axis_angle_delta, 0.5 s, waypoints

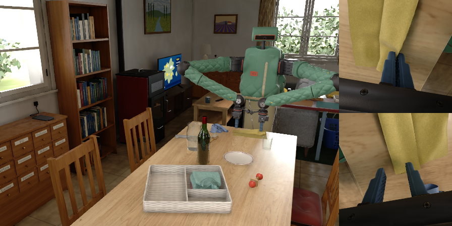R 514 -89 47, 3 0 -100, 100 4 3, 35. L 513 97 43, 0 0 -100, -100 -4 0, 3. Base. Camera 2655 320 811, -87 -40 -30, -42 91 0

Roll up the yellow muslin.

right position: 0.0 0.6 -0.8; rotation: -0.37 -0.93 0.01 0.5
left position: 0.1 0.0 0.6; gripper: 0.0
base: 0.0 0.0 0.0
